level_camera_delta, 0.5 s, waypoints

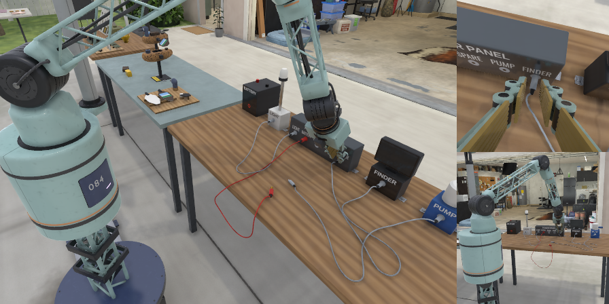R 429 657 920, 45 81 37, 65 -1 -76, 26. Base. Camera 742, 0 57 82, 100 0 0

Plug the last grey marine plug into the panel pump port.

R446473466500458501500 B500500500
